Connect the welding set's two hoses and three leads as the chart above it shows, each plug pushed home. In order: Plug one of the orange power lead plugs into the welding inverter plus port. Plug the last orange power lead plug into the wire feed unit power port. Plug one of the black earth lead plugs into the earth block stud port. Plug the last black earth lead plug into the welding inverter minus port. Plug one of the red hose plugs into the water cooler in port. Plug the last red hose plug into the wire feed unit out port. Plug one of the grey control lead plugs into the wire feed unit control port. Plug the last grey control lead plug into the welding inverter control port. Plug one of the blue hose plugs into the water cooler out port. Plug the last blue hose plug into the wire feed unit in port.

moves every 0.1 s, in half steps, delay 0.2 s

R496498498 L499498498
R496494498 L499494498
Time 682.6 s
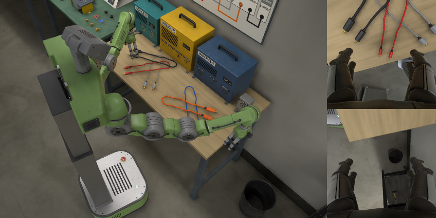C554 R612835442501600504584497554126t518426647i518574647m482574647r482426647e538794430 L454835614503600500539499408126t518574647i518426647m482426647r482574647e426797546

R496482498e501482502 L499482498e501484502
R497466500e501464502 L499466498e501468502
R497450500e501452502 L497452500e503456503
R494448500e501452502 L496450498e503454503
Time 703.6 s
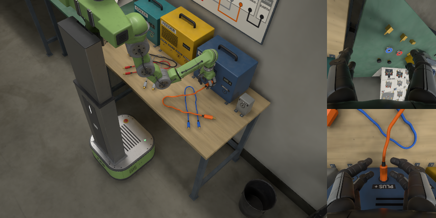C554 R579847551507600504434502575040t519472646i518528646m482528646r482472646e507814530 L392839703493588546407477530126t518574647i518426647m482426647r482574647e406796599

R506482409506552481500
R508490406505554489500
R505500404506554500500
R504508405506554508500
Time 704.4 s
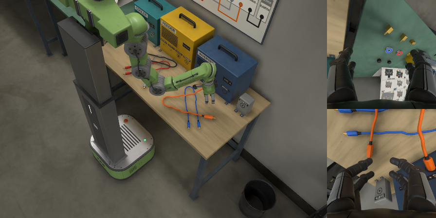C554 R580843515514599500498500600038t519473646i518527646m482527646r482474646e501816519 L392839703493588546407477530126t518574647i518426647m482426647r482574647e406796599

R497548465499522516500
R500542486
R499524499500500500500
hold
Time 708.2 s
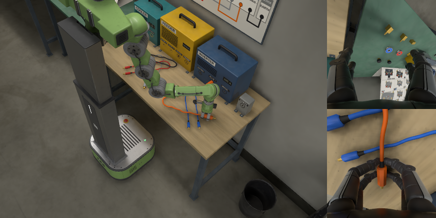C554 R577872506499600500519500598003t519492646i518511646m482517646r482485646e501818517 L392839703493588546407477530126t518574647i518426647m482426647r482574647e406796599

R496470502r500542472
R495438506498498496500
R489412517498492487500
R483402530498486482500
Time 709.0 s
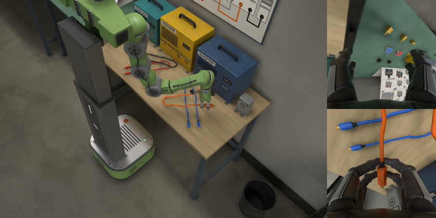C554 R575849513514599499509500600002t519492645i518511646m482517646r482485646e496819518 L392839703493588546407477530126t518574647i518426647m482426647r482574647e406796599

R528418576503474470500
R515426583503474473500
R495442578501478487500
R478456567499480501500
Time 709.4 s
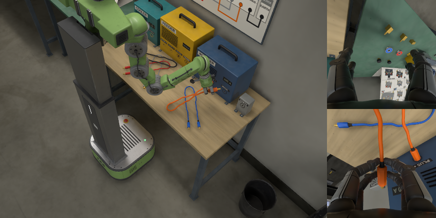C554 R580831527534594504491499600002t519492645i518511646m482517646r482485646e497818521 L392839703493588546407477530126t518574647i518426647m482426647r482574647e406796599

R471468560496482510500
R471476555496484516500
R470484546495486520500
R469486536492488523500
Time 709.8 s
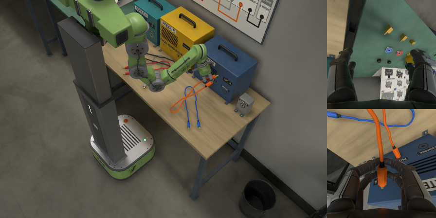C554 R576823542532594507477500597002t519492645i518511646m482517646r482485646e499815525 L392839703493588546407477530126t518574647i518426647m482426647r482574647e406796599

R469486534492488523500
R470488535494488524500
R470490535494490524500
R459492547492486523500
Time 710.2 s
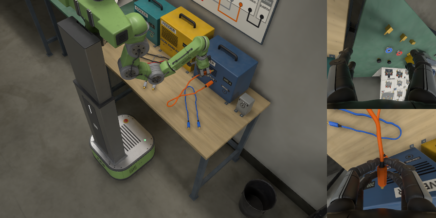C554 R569821550515599504468501595002t519492645i518511646m482517646r482485646e497800527 L392839703493588546407477530126t518574647i518426647m482426647r482574647e406796599

R437500570492476517500
R419510586495470509500
R414522589496468502500
R418536585497472500500
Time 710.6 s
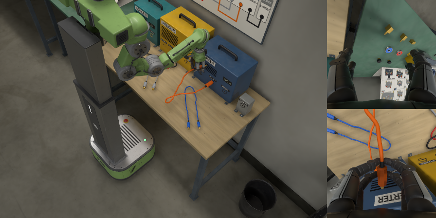C554 R559821562501600499456502590002t519492645i518511646m482517646r482485646e495787530 L392839703493588546407477530126t518574647i518426647m482426647r482574647e406796599

R425548580499476499500e471528508
R433558577504482496500
R442566580517486488500
R440572564518488490500e465566481
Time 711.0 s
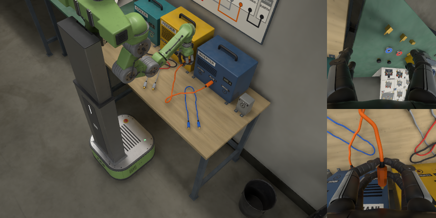C554 R543829579503600496439505579002t519492645i518511646m482518646r482485646e488791532 L391839703493588546407477530126t518574647i518426647m482426647r482574647e406796599

R423578529507490504500
R432582505495492514500
R475582509495496511500
R519568523
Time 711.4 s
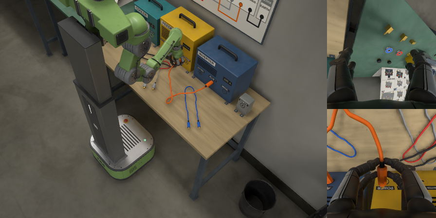C554 R529845590505600502433502574002t519492645i518511646m482518646r482485646e482802529 L392839703493588546407477530126t518574647i518426647m482426647r482574647e406796599

R536540531
R532516527
R517502514
hold
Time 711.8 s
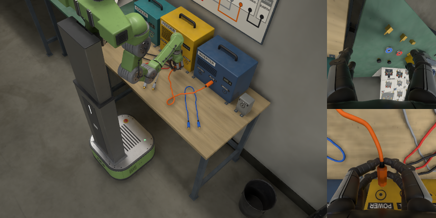C554 R531857595501600500432501573002t519492645i518511646m482518646r482485646e484806533 L392839703493588546407477530126t518574647i518426647m482426647r482574647e406796599

hold
R500496497
hold
hold
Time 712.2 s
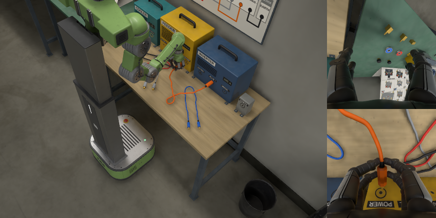C554 R533857596502600501432501573002t519492645i518511646m482518646r482485646e486807535 L391839703493588546407477530126t518574647i518426647m482426647r482574647e406796599

hold
hold
R506498500
R513500504501500499500
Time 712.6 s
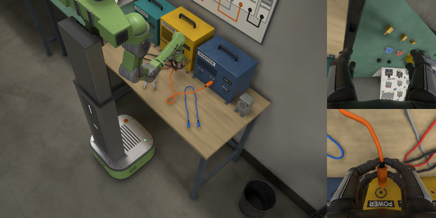C554 R533857596502600501432501573002t519493645i518511646m482518646r482485646e486807535 L392839703493588546407477530126t518574647i518426647m482426647r482574647e406796599

R517502505503500497500
R517502505503500497500
R514500508
R512498508501502499500
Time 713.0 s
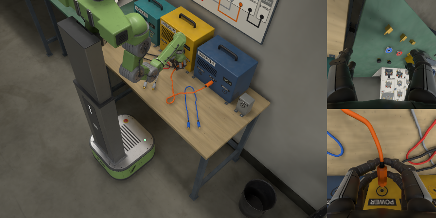C554 R536857597503600502432501573002t519493645i518511646m482518646r482485646e487807536 L392839703493588546407477530126t518574647i518426647m482426647r482574647e406796599

R510498507
R510498507
hold
hold
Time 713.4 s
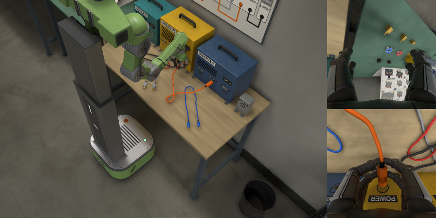C554 R538857599504600503432501573002t519493645i518511646m482518646r482486646e488807537 L392839703493588546407477530126t518574647i518426647m482426647r482574647e406796599

hold
R509498508
R517498514
R522498518
R520498516
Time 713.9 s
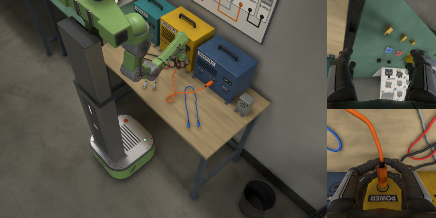C554 R539857600504600503432501573002t519493645i518511646m482518646r482486646e489806539 L391839703493588546407477530126t518574647i518426647m482426647r482574647e406796599

R519498515501500499500
R515498511
R507498504
R504498501
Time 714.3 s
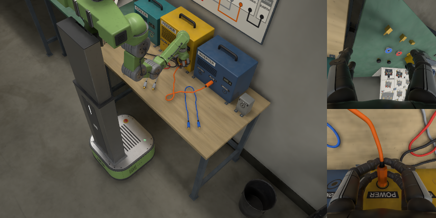C554 R541857602503600503432501574002t519493645i518511646m482518646r482486645e492806541 L391839703493588546407477530126t518574647i518426647m482426647r482574647e406796599

R500498497
R498498496
hold
hold
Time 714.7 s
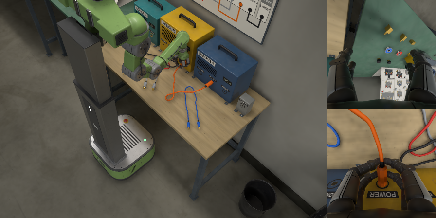C554 R541857602504600503432501573002t519493645i518511646m482518646r482486645e491806541 L391839703493588546407477530126t518574647i518426647m482426647r482574647e406796599

R497500497
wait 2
R500500497t500525484i500462474m500461477r500538476
Rt500508494i500481489m500478490r500520490
R501500499t500488500i500506499m500500499r500497499
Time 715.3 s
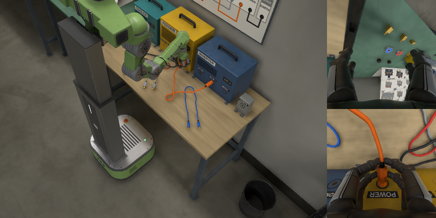C554 R541857602504600503432501573002t519493645i518511646m482518646r482486645e491806540 L392839703493588546407477530126t518574647i518426647m482426647r482574647e406796599

R498496496t500482502i500516501m500509501r500488501
R490472488t500481502i500518501m500510501r500488501
R477446481501496501500t500490501i500513501m500509501r500490501
R459432489508484497500t500498500i500504500m500503500r500497500
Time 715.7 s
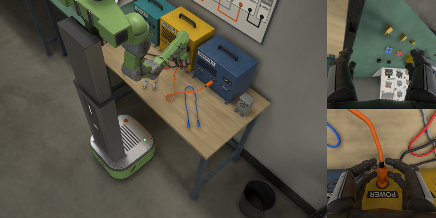C554 R541857601504600503432501573025t519479646i518519646m482522646r482479646e491806540 L391839703493588546407477530126t518574647i518426647m482426647r482574647e406796599

R439436501517470491500
R431456518522458485500m500499500r500501500
R433474530525452482500
R438488537525450479500
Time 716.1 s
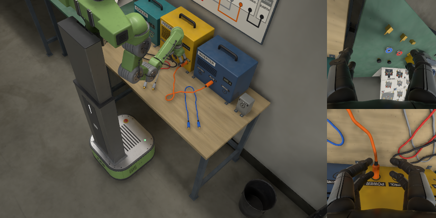C554 R532844601507599512422498563038t519473646i518527646m482527646r482473646e485805534 L392839703493588546407477530126t518574647i518426647m482426647r482574647e406796599

R436490539523448478500
R432492538521446478500
R429492535519446477500
R426492535513446477500
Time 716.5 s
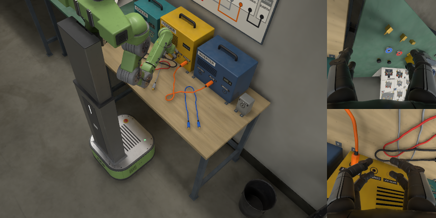C554 R518841609514594531405504531038t519473646i518527646m482527646r482473646e478808526 L392839703493588546407477530126t518574647i518426647m482426647r482574647e406796599

R422494534508444477500
R420498532502442480500
R422500531499442483500
R420500532494442483500e503490517
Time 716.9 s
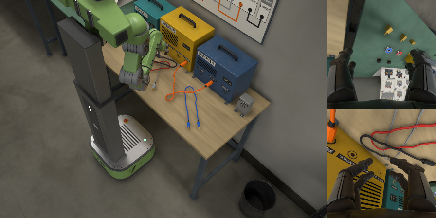C554 R503840617514589544402519493038t519473646i518527646m482527646r482473646e475810520 L391839703493588546407477530126t518574647i518426647m482426647r482574647e406796599

R420504532488442483500
R425506534481444485500
R428510533475446485500
R432508535473448488500
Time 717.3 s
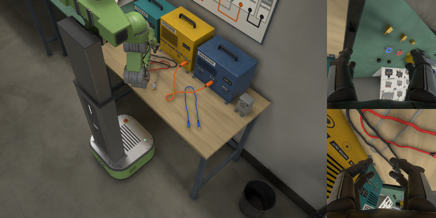C554 R486841624507590542416529453038t519473646i518527646m482527646r482473646e475808523 L392839703493588546407477530126t518574647i518426647m482426647r482574647e406795599

R435510535467450491500
R437510535466452493500
R439514533464452494500
R442524530466454498500
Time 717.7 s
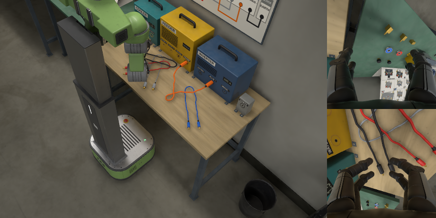C554 R472844631503597524442521421037t519473646i518527646m482527646r482473646e474804539 L391839703493588546407477530126t518574647i518426647m482426647r482574647e406796599

R449532529469458501500
R468542517482474502500
R486542503493488502500
R500530494
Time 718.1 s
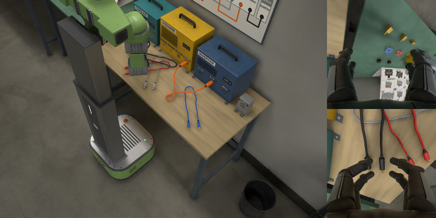C554 R461849637501600501470501405037t519473646i518527646m482527646r482473646e470796559 L391839703493588546407477530126t518574647i518426647m482426647r482574647e406796599

hold
R501500496
hold
hold
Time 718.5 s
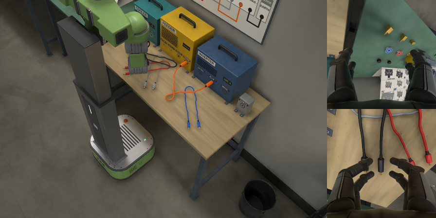C554 R460854637500600500472500404037t519473646i518527646m482527646r482473646e470797561 L392839703493588546407477530126t518574647i518426647m482426647r482574647e406795599

hold
hold
hold
hold
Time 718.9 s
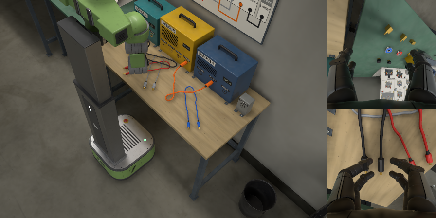C554 R460854637500600500472500404037t519473646i518527646m482527646r482473646e470797561 L391839703493588546407477530126t518574647i518426647m482426647r482574647e406796599

hold
hold
R501498496
hold
hold
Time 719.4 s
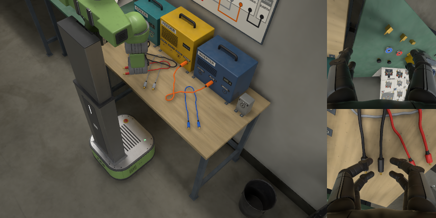C554 R460854637500600500472500404037t519473646i518527646m482527646r482473646e470797561 L391839703493588546407477530126t518574647i518426647m482426647r482574647e406796599

hold
R497524500500502500500
R493548502500504500500
R493564502500504500500
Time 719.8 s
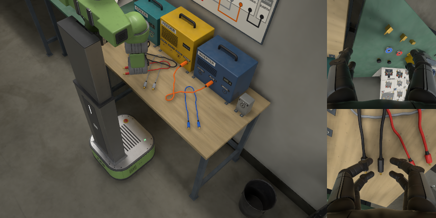C554 R460854637500600500472500404037t519473646i518527646m482527646r482473646e470797560 L391839703493588546407477530126t518574647i518426647m482426647r482574647e406796599

R494566500503504500500
R497558497
R500542497
R500520497
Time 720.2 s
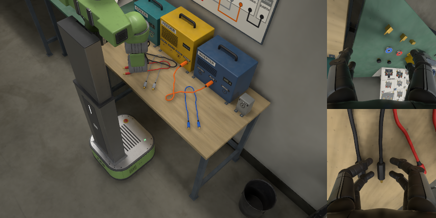C554 R459868638501600499469500405037t519473646i518527646m482527646r482473646e469800562 L391839703493588546407477530126t518574647i518426647m482426647r482574647e406796599

R500506497
R500500497
hold
Rt500503500i500498500m500498500r500502500
Rt500505500i500496500m500495500r500504500
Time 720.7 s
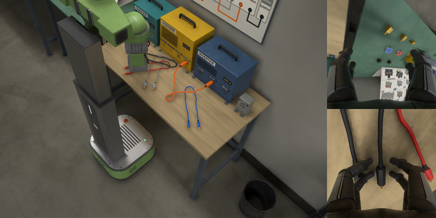C554 R459872638501600500469501405037t519473646i518527646m482527646r482473646e469802561 L391839703493588546407477530126t518574647i518426647m482426647r482574647e406795599

Ri500496500
Rt500505500i500496500m500495500r500504500
Rt500505500i500496500m500495500r500504500
Rt500505500i500496500m500495500r500504500
Rt500505500i500496500m500495500r500504500
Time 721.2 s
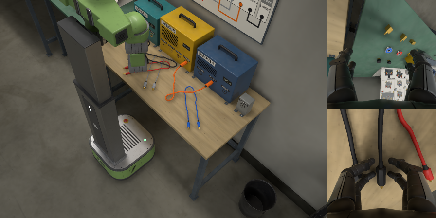C554 R459872638500600500469501405028t519479646i518523646m482522646r482477646e469802561 L391839703493588546407477530126t518574647i518426647m482426647r482574647e406796599

Rt500505500i500496500m500495500r500504500
Rt500505500i500496500m500501500r500499500
Rt500505500i500496500m500501500r500499500
Rt500505500i500496500
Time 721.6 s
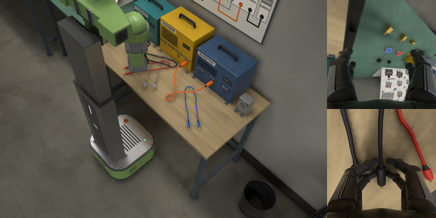C554 R459872638500600500469501405016t519486646i518518646m482517647r482481647e469802561 L391839703493588546407477530126t518574647i518426647m482426647r482574647e406796599

Rt500503500i500496500
Rt500499500i500496500
Rt500502499i500499499m500497499r500502499
Rt500514494i500483492m500480492r500518493
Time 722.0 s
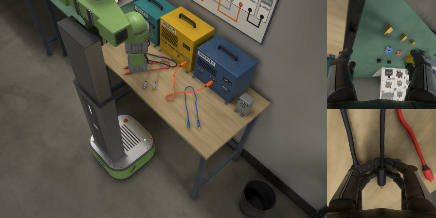C554 R459872638500600500469501405008t519490647i518514646m482519647r482480647e469802561 L391839703493588546407477530126t518574647i518426647m482426647r482574647e406796599

Rt500525486i500468481m500465481r500534483
Rt500531480i500459471m500457472r500542474
hold
Ri500459472
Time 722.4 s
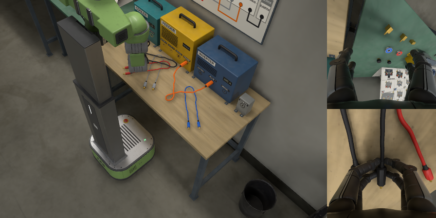C554 R459872638501600500469501405005t519492646i518513646m482517646r482483645e469802561 L391839703493588546407477530126t518574647i518426647m482426647r482574647e406796599

Rr500539475
hold
R500494497
R500472497
R497444497500498500500
R494416497503496500500
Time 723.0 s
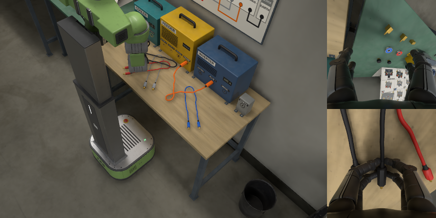C554 R459872638501600500469501405005t519492646i518513646m482517646r482484645e469802561 L391839703493588546407477530126t518574647i518426647m482426647r482574647e406796599

R489404495506492500500
R481410494514488502500
R476426491524484503500
R474444490531482505500
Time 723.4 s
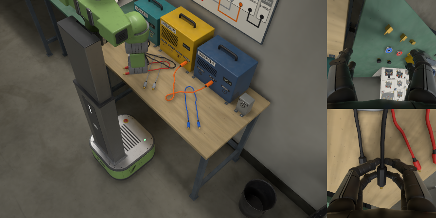C554 R458857637500600503472503404005t519492646i518513646m482516646r482484645e469799559 L392839703493588546407477530126t518574647i518426647m482426647r482574647e406795599

R477456489531482505500
R481468491526486502500
R483474492521490501500
R490486496511494500500
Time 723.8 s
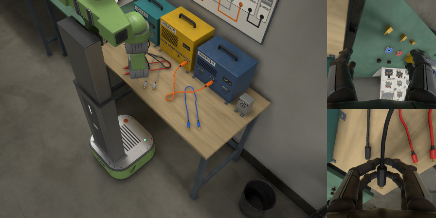C554 R453845637496597522483521404005t519492646i518513646m482516646r482484645e470801549 L391839703493588546407477530126t518574647i518426647m482426647r482574647e406796599

hold
hold
hold
hold
